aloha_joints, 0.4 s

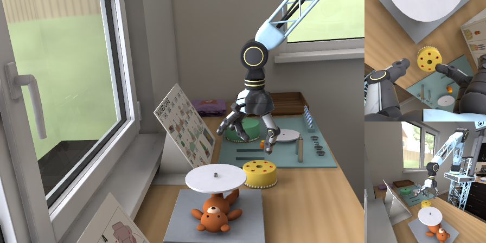R joints -50 44 -23 99 23 41 35, 644 381 942, 3 0 -100, 94 -33 3, 61, tips 0 -51 176, 30 124 157, 0 34 161, -30 124 157. Torso joints 557. Camera 235 1447 1398, 51 -81 -31, -86 -51 -9
[-0.877, 0.760, -0.403, 1.722, 0.393, 0.718, 0.619, 0.40, 0.000, -0.051, 0.176, 0.030, 0.124, 0.157, 0.000, 0.034, 0.161, -0.030, 0.124, 0.157, 0.557]

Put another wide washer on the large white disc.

[-0.898, 0.730, -0.475, 1.822, 0.458, 0.692, 0.813, 0.28, 0.000, -0.035, 0.161, 0.030, 0.124, 0.157, 0.000, 0.031, 0.160, -0.030, 0.124, 0.157, 0.557]
